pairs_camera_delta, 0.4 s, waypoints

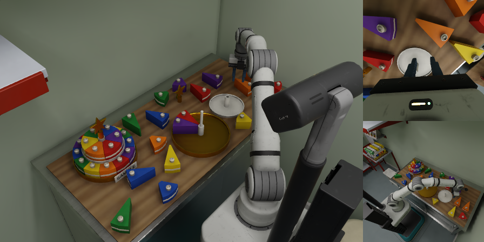R 278 -206 1573, -1 77 64, 99 11 -12, 35. Base. Camera 1941, 0 -73 -68

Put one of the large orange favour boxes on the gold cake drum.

position x=+131 y=-66 z=+77 rotation rx=+13.6 ry=+12.3 rz=+6.0 | base forward=+0 left=+0 turn_left=+0.0
